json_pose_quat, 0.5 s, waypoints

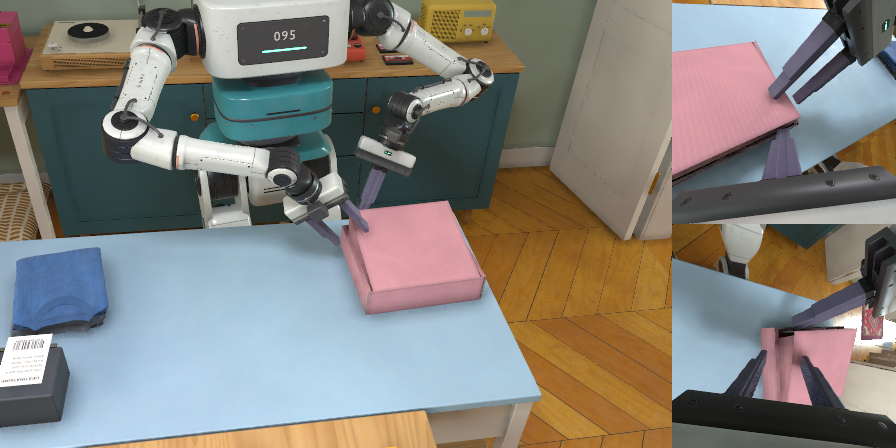R 424 68 851, -5 59 -80, 26 78 56, 62. L 360 121 844, 30 -46 -84, -41 -85 32, 0. Base. Camera 1492 -381 1788, -73 29 -62, 33 94 4
{"right": {"position": [0.424, 0.068, 0.851], "rotation": [0.064, -0.118, -0.942, -0.306], "gripper": 0.062}, "left": {"position": [0.360, 0.121, 0.844], "rotation": [0.206, 0.943, -0.174, 0.196], "gripper": 0.000}, "base": [0.000, 0.000, 0.000]}

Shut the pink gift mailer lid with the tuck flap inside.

{"right": {"position": [0.422, 0.068, 0.837], "rotation": [0.036, -0.109, -0.948, -0.298]}, "left": {"position": [0.345, 0.129, 0.862], "rotation": [0.206, 0.942, -0.175, 0.200], "gripper": 0.004}}
